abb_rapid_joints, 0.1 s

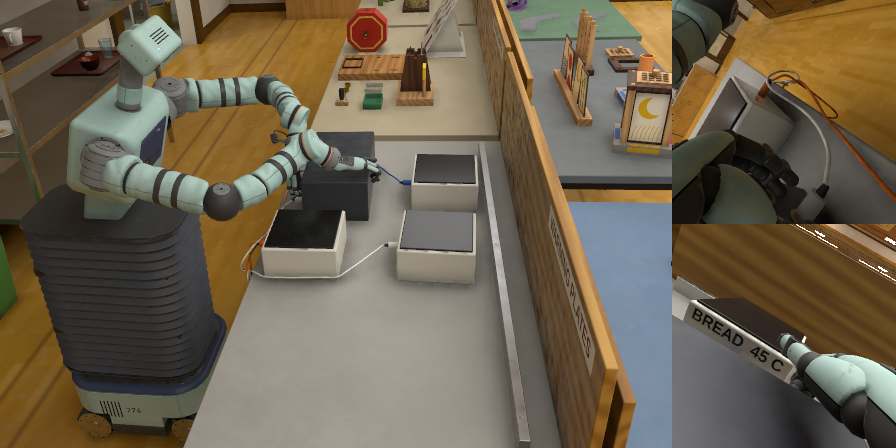R joints 89 29 -55 75 52 -72 95, 727 23 90, 25 31 -92, 97 -5 24, 0, tips 54 81 67, 19 67 88, 4 71 93. L joints 91 51 -65 100 112 -65 -12, 546 16 67, 16 -1 -99, 5 100 0, 29, tips 13 -19 104, 20 -60 105, 5 -61 105. Torso joints 113. Base. Camera 906 -1592 934, -14 85 -51, 99 13 -6
T_ROB_R: MoveAbsJ [89.4,29.5,-55.2,75.4,51.9,-72.5,94.5], vmax, fine, tool0;
T_ROB_R: g_MoveTo 0.0;
T_ROB_R: Set_thumb [54.2,80.8,66.6];
T_ROB_R: Set_index [19.2,67.2,88.3];
T_ROB_R: Set_middle [4.3,70.7,93.3];
T_ROB_L: MoveAbsJ [91.4,50.9,-65.0,100.3,112.1,-65.1,-12.5], vmax, fine, tool0;
T_ROB_L: g_MoveTo 29.1;
T_ROB_L: Set_thumb [13.4,-18.8,104.2];
T_ROB_L: Set_index [20.1,-60.4,105.4];
T_ROB_L: Set_middle [5.3,-60.7,105.0];
Set_torso [113.2];
Set_base [0.0,0.0,0.0];

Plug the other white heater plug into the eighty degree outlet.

T_ROB_R: Set_thumb [54.3,80.7,66.6];
T_ROB_R: Set_index [19.2,66.6,88.1];
T_ROB_R: Set_middle [4.3,70.9,93.4];
T_ROB_L: MoveAbsJ [92.8,52.5,-64.1,101.0,114.8,-66.7,-12.1], vmax, fine, tool0;
T_ROB_L: g_MoveTo 29.6;
T_ROB_L: Set_thumb [13.5,-19.1,104.1];
T_ROB_L: Set_index [20.1,-60.3,105.4];
